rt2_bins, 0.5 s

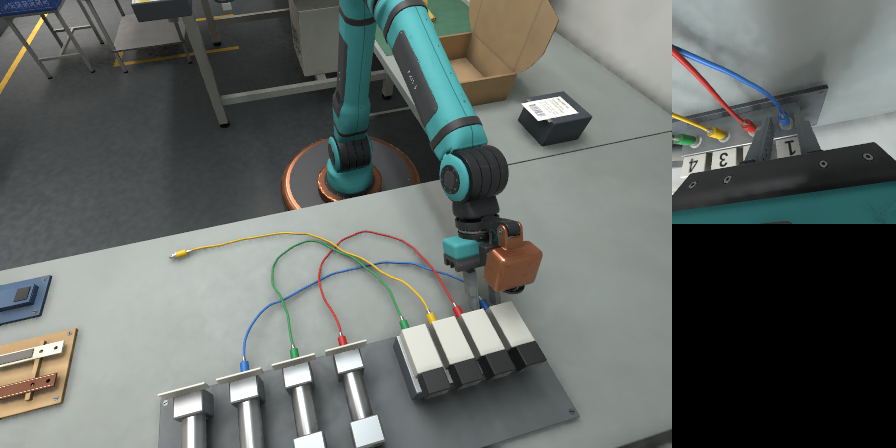R 760 264 51, 63 20 -75, -30 95 0, 30. Camera 1035 35 625, -60 -6 -80, -7 100 -3

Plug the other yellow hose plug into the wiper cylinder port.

0 116 115 148 128 128 121 186
